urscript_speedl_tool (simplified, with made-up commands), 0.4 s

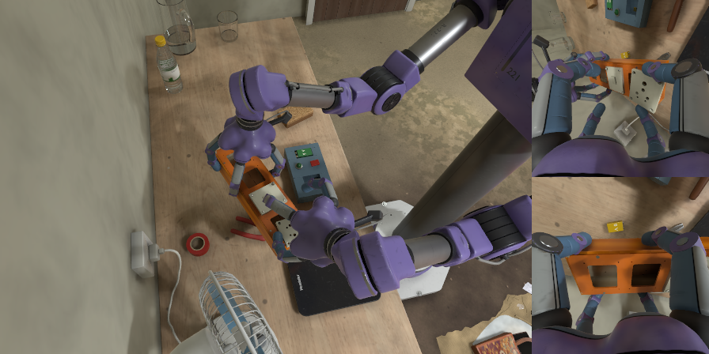R -56 777 474, -12 99 -8, -20 -10 -97, 127, tips 0 -78 179, 69 -9 179, -7 69 179, -68 8 178. L 63 706 319, -35 69 63, 80 57 -18, 103, tips 0 63 179, 59 0 179, 0 -59 179, -63 -2 179. Camera 947, 0 86 50, 100 0 0

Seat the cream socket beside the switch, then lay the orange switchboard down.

right: speedl(in_tool([0.000, 0.000, 0.000, 0.01, 0.00, 0.00]), a=5)
right: rq_move(110)
right: set_thumb([0.000, 0.000, 0.000])
right: set_index([0.000, 0.000, 0.000])
right: set_middle([0.000, 0.000, 0.000])
right: set_ring([0.000, 0.000, 0.000])
left: speedl(in_tool([0.018, -0.043, 0.011, 0.06, -0.10, -0.13]), a=5)
left: rq_move(145)
left: set_thumb([0.000, -0.013, 0.001])
left: set_index([-0.012, 0.000, 0.001])
left: set_middle([0.000, 0.012, 0.001])
left: set_ring([0.010, 0.002, 0.001])
